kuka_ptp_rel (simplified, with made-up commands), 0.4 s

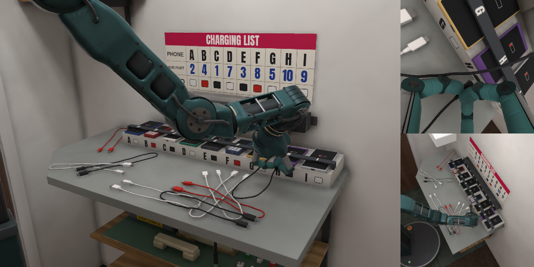R joints 12 35 61 35 -105 25, 621 -13 55, 50 18 -85, 69 -68 25, 6, tips 0 -15 137, -3 -2 129, -13 8 136. Torso joints 756. Base. Camera -127 -645 491, 57 76 -33, 79 -61 -3

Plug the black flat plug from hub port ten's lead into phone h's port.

PTP_REL {A1 -0.43, A2 1.37, A3 -3.18, A4 -0.28, A5 1.40, A6 -0.98}
GRIP(0.0)
SET_thumb({thumb_x 0.0, thumb_y 1.4, thumb_z 1.0})
SET_index({index_x -1.0, index_y -0.9, index_z -0.1})
SET_middle({middle_x 0.0, middle_y 0.0, middle_z 1.0})
